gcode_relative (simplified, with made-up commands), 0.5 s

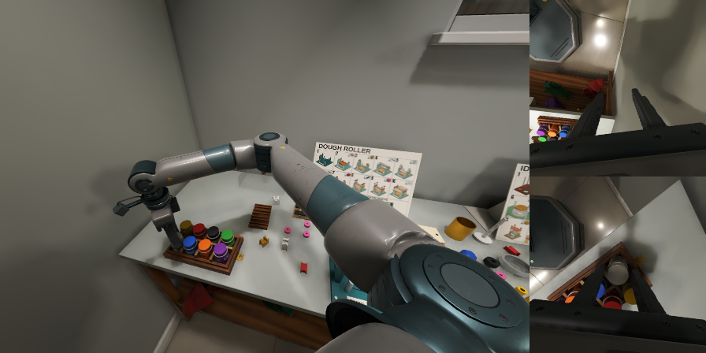R 605 -19 78, -1 0 -100, 100 -9 -1, 54. L 435 407 269, 23 -13 -96, 50 87 0, 58. Base. Head -36 36. Camera 126 -49 610, 65 -48 -59, -59 -81 0

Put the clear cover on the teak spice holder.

T1 G91 G1 X16.7 Y-54.3 Z38.8
